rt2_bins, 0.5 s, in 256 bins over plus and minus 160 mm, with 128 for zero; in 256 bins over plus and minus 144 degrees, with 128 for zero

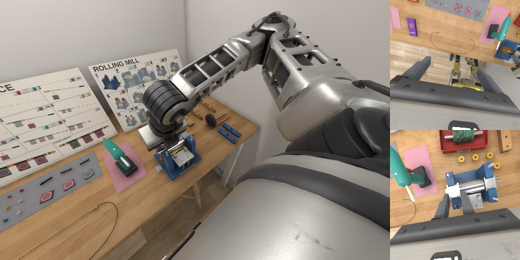R 362 -139 138, 38 -1 -93, -1 -100 0, 26. L 342 207 351, 0 0 -100, 0 -100 0, 110. Base. Head -40 46. Camera 102 -52 464, 53 -45 -72, -64 -77 0

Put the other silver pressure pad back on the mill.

0 128 131 123 128 128 128 255 128 128 128 128 128 128 0 128 128 128 128 128
